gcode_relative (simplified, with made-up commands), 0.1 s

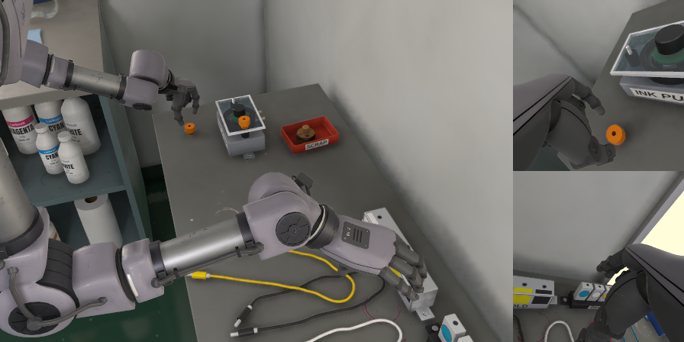R 494 -220 184, 30 -2 -95, 84 -47 27, 96, tips 15 -12 123, 26 105 124, 5 106 125, -16 106 122, -40 102 103. L 281 485 60, 0 0 -100, -62 -78 0, 27, tips 15 -17 124, 23 -75 126, 5 -43 74, -11 -40 66, -27 -37 59. Base. Camera 207 -662 838, 16 73 -66, 97 -26 -5

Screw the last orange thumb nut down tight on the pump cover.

T2 G91 G1 X0.0 Y0.1 Z-10.0
